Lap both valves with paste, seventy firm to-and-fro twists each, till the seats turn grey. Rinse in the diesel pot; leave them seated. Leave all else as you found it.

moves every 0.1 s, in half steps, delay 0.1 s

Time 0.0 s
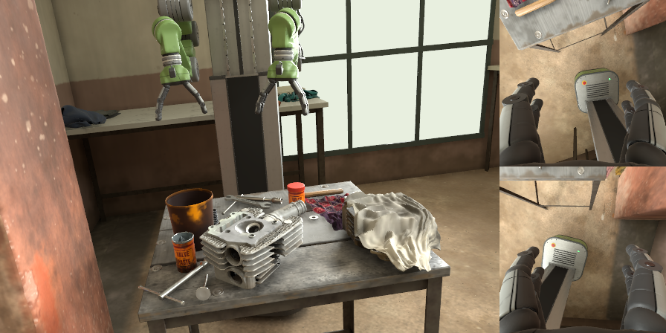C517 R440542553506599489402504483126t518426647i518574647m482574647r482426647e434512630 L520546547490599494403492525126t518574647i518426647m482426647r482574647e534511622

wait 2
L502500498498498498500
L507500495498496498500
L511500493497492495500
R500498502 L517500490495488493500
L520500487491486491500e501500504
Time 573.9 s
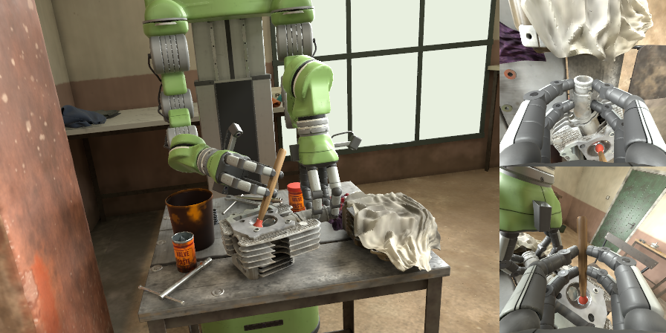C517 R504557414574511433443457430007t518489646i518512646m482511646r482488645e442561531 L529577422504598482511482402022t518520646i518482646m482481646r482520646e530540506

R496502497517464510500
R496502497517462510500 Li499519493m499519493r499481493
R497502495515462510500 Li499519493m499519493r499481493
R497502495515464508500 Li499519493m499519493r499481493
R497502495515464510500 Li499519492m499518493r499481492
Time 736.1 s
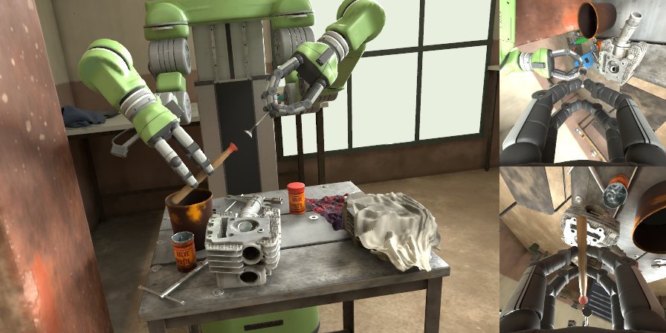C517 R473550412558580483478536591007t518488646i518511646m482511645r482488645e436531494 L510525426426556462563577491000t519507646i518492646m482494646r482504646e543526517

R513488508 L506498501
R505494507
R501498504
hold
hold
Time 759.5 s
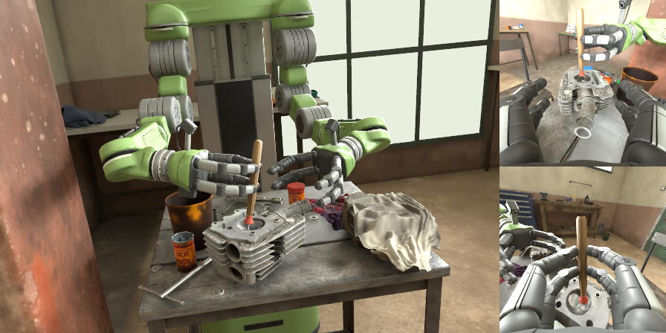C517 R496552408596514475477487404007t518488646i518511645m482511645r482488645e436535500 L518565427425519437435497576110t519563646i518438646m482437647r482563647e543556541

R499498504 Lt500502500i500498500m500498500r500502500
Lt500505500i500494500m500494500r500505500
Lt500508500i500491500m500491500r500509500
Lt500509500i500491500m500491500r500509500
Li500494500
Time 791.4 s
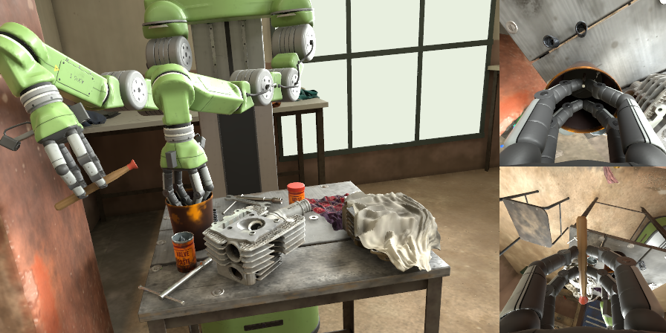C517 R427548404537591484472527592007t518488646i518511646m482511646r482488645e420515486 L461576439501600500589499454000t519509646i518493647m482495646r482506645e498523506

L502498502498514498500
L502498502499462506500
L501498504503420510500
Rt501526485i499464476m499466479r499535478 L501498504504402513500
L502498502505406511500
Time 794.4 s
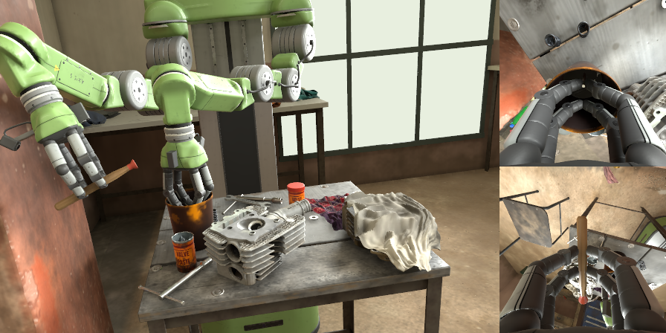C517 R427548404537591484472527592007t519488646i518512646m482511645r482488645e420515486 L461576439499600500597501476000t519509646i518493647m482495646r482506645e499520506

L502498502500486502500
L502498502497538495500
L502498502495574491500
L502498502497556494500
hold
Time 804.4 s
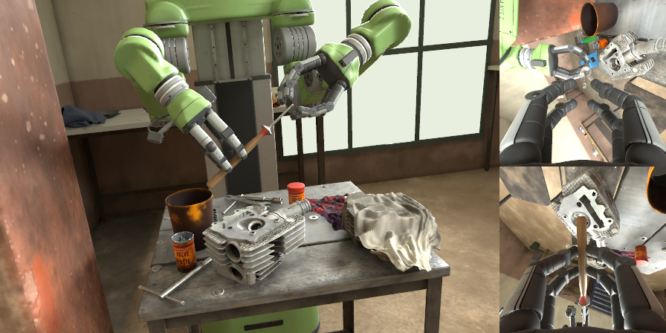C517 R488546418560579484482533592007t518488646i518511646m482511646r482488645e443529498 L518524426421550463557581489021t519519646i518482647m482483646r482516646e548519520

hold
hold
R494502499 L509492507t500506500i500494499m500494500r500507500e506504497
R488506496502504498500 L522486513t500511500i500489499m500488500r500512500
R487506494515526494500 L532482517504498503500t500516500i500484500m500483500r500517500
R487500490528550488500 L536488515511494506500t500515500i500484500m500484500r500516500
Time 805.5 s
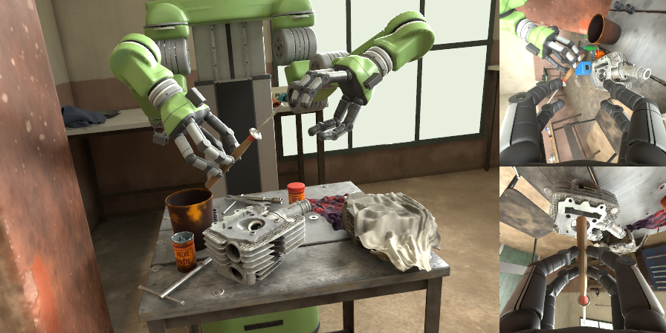C517 R485546413560575472547496588007t518488646i518511646m482511645r482488645e441530501 L525533425418549470539586534060t519538647i518462647m482462646r482538646e552517517

R499490494534570472500 L491572475563472529500
R499490494534568470500 L493572475563472527500
R501490494535568466500 L493572475561474527500
R501488494533568464500 L493564479553476523500
R501486494531568462500 L494548485542480518500
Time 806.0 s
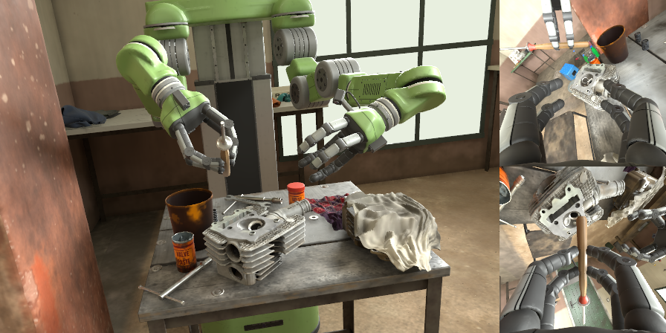C517 R485544411557570458582454535007t518488646i518511646m482511645r482488645e442531507 L523553418412542477504555583060t519538647i518462647m482462646r482538646e555521507

R499484494530566458500 L497526494523488509500
R499484494528566455500
R499486492528564455500 L500498502
R499486492527562453500
R499486492525562449500
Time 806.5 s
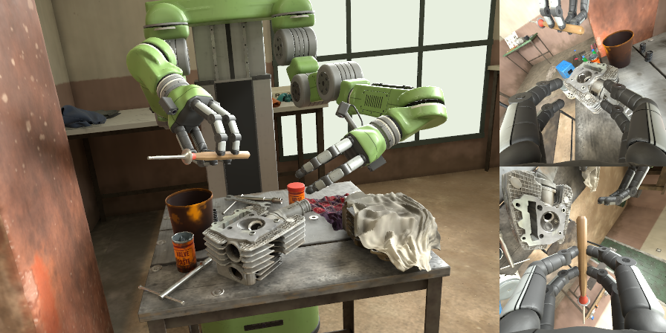C517 R485540408553563444563426476007t518488646i518511646m482511645r482488645e442532513 L523558416411540476495542591060t519538647i518462647m482462646r482538646e555523504

R499486492525560447500t501526485m499466479r499535479
R501486494524558445500
R501486494520558442500
R501486492519554438500
R499484492517552436500
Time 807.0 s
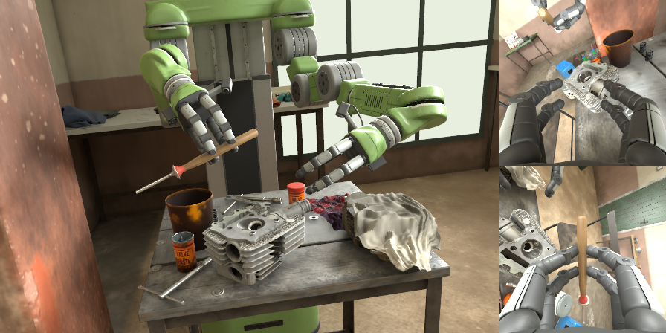C517 R485536405547553429496421439007t519488646i518511646m482511645r482488645e443534519 L523558416411540476495542590060t519538647i518462647m482462646r482538646e555523504

R499486492517550436500
R499486492515546433500e503502508 Le500558500
R499490492514544429500
R501494492512542427500
R501496492510538427500
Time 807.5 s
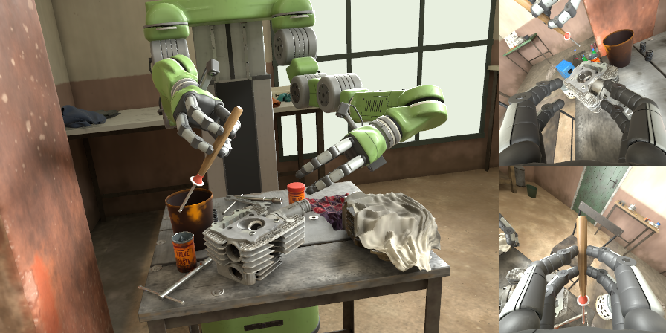C517 R485532401539536415423463448007t519488646i518511646m482511645r482488645e444536524 L523558416411540476495542590060t519538647i518462647m482462646r482538646e555531505

R499498492508534424500
R501506492507530422500
R505516497504526426500
R506530503503516452500
R505538509500506482500
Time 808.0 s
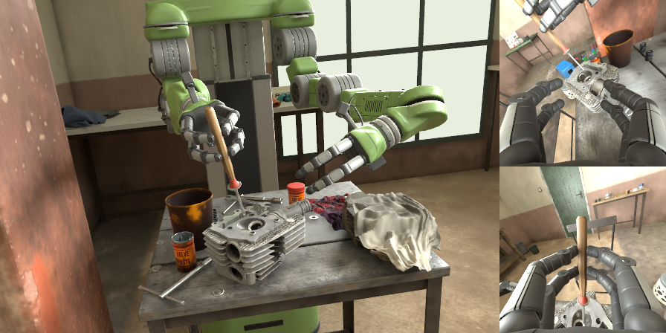C517 R485534399533518407408527473007t519488646i518511646m482511645r482488645e444540529 L523558416411540476495542590060t519538647i518462647m482462646r482538646e555531505

R503524508
R501508504
hold
hold
R499500504498500500500
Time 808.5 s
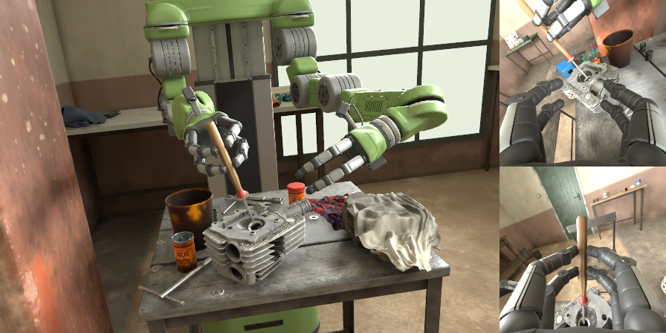C517 R486539399532517407408530474007t519488646i518511646m482511645r482488645e444543531 L523558416411540476495542590060t519538647i518462647m482462646r482538646e555531505

R499504506e500512500 Le500496498
R501510506e502518500 Le500494498
R503512506
R503512506
R501512506
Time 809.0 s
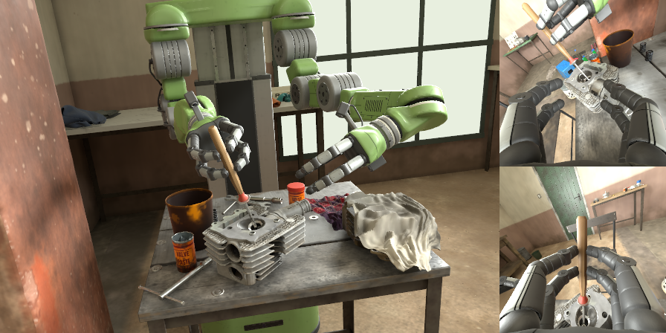C517 R487541400532516407408530474007t519488646i518511646m482511645r482488645e444546531 L523558416411540476495542590060t519538647i518462647m482462646r482538646e555530505

R501508506
R499500504
hold
hold
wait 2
R500502502
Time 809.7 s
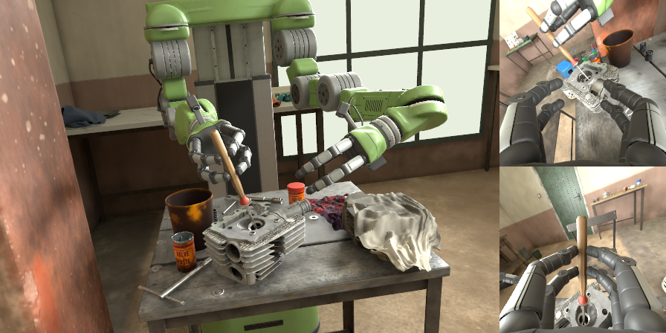C517 R487543401532517407408530474007t519488646i518511646m482511645r482488645e444546532 L523558416411540476495542590060t519538647i518462647m482462646r482538646e555530505

R502504500
R502504502
R501504504
R501504504
R501504504
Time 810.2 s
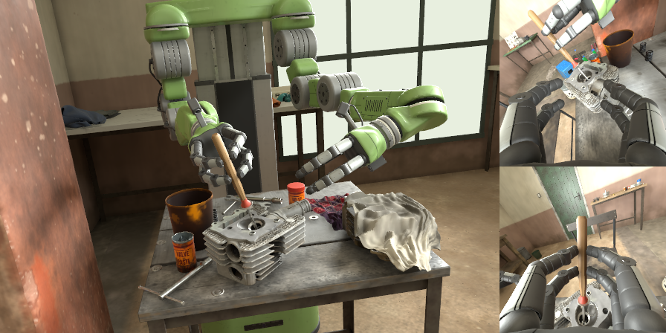C517 R487544401532516407408530474007t519488646i518511646m482511645r482488645e444547532 L523558416411540476495542590060t519538647i518462647m482462646r482538646e555530505

hold
hold
hold
R503518508 Le500486498
R508538515498502498500
R509546519
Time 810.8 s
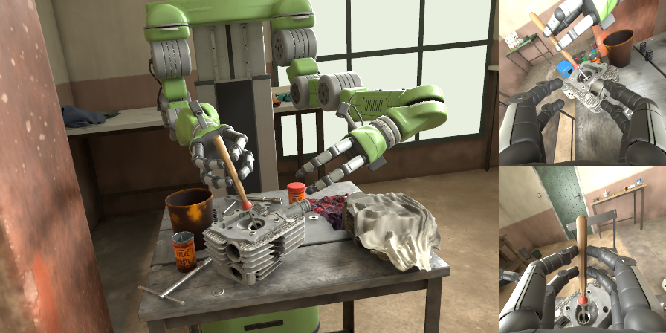C517 R488546402532517407408530474007t519488646i518511646m482511645r482488645e444547533 L523558416411540476495542590060t519538647i518462647m482462646r482538646e555529505

R510544517
R506530513
R503518508498500498500
R501506504
hold
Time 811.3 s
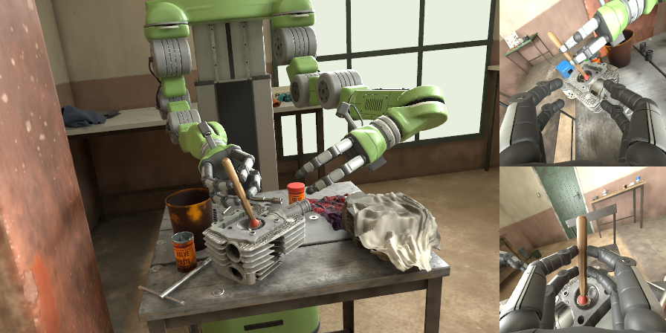C517 R490556405532515406408531474007t519488646i518511646m482511645r482488645e444550537 L523558416411540476495542590060t519538647i518462647m482462646r482538646e555529505

R500498502
hold
hold
R498500502500500498500
R494500501503502492500
R490500499506504487500
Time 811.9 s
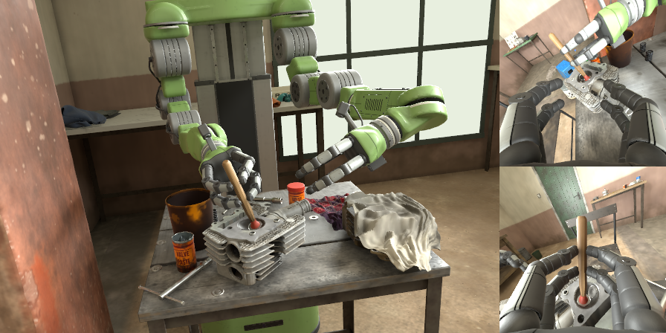C517 R490557405532515406409531474007t519488646i518511646m482511645r482488645e444551537 L523558416411540476495542590060t519538647i518462647m482462646r482538646e555529505

R486502498506504483500
R484504498507504479500
R484504498507504479500
R486506498507504481500
R486504498506504483500
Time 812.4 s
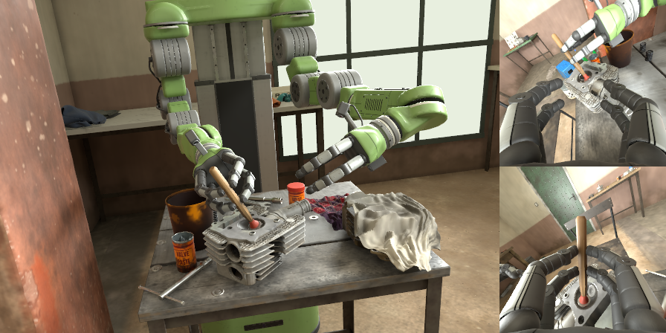C517 R486558404531516406415548480007t519488646i518511646m482511646r482488645e443551537 L523558416411540476495542590060t519538647i518462647m482462646r482538646e555529505

R486490496504504488500
R489478494
R492482497
R496492499
Rt499526485i501464476m501466479r501535478
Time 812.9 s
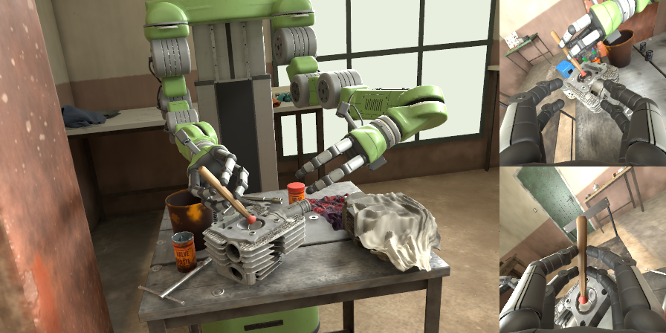C517 R484556403530516406418555483007t519488646i518511646m482511646r482488645e443550536 L523558416411540476495542590060t519538647i518462647m482462646r482538646e555529505

hold
R500496502
R500488502 L500490502
R500476502e500496498 L500474502e500484498
R500476502e500492498 L499474504e500482498
R499480504e498488498 L499482504e500484498
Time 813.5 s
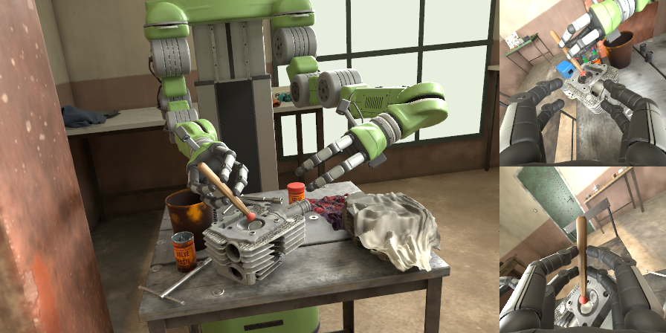C517 R484554403530516406418555483007t518488646i518511646m482511646r482488645e443549536 L523557416411540476495542590060t519538647i518462647m482462646r482538646e555527505

R500486502e498488498 L498486502e500486498
R498486502e498488498 L498486502e498486498
R498488502e498488498 L500488502e500488498
R500488502e498490498 L500488502e500488498
R500488502e500490498 L499488504e500488498
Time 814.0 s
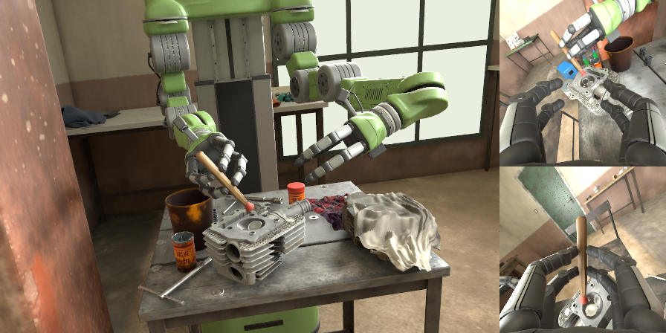C517 R484549403530516406418555483007t518488646i518511646m482511646r482488645e443546536 L523552416411540476495542590060t519538647i518462647m482462646r482538646e555524505

R500486502e498488498 L497486504e498488498
R500486502e498488498 L498486502e500488498
R500486502e498490498 L500486502e501488496
R498490502e498492498 L500490502e500488498
R498488502e498490498 L500490502e500488498
